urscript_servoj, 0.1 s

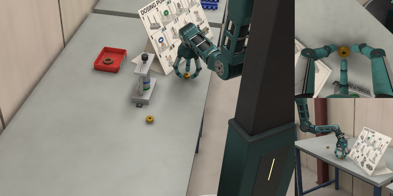R joints -1 -1 96 -25 -63 -139, 427 -36 26, 0 0 -100, -82 58 0, 41, tips 0 -29 153, 25 14 153, -25 14 153. Torso joints 828. Base. Camera -857 786 1075, 71 -35 -62, -44 -90 1
servoj([-0.0195, -0.0254, 1.6800, -0.4429, -1.1054, -2.4190])
rq_move(183)
set_thumb([0.000, -0.029, 0.153])
set_index([0.025, 0.014, 0.153])
set_middle([-0.025, 0.014, 0.153])
set_torso([0.828])
set_base([0.000, 0.000, 0.0000])

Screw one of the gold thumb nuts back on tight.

servoj([-0.0227, -0.0262, 1.6523, -0.4516, -1.0783, -2.4007])
rq_move(184)
set_base([0.000, 0.000, 0.0006])
